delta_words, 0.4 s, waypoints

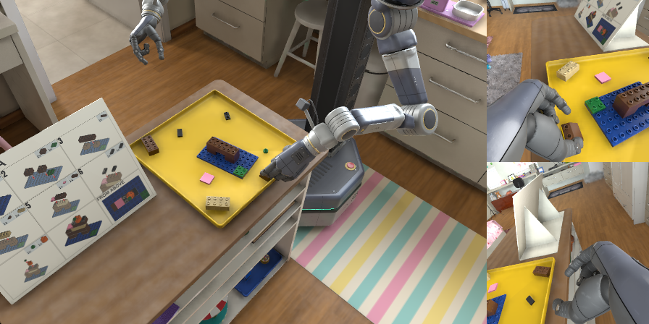R -263 751 1047, 44 57 -69, -84 0 -54, 23, tips 15 20 125, 15 73 125, 7 44 74, -10 41 66, -22 39 59. L 96 865 712, -46 82 34, 61 1 79, 24, tips 15 -20 124, 15 -73 125, 7 -44 74, -10 -40 66, -21 -39 60. Base. Camera 916, 2 77 64, 100 -3 0

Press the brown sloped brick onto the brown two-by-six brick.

R right 0 open 1t500500500i500500500m500500500r500500500l500500500 L down 5 tipaway 0 close 1t500500500i500500500m500500500r500500500l501500499 B500500500
